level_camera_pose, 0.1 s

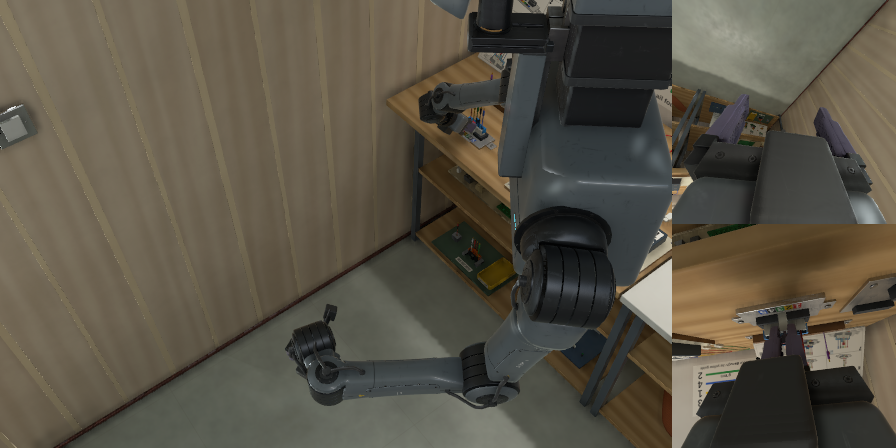R 308 1446 1573, 58 70 41, -57 0 82, 11. L -119 1360 752, -6 95 29, -84 -21 50, 94. Base. Camera 1496, -4 76 64, 100 6 0
R577862643558570541443500582011 L470840438494595529416479550094 B500500500

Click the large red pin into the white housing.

R577864642558571539443501582000
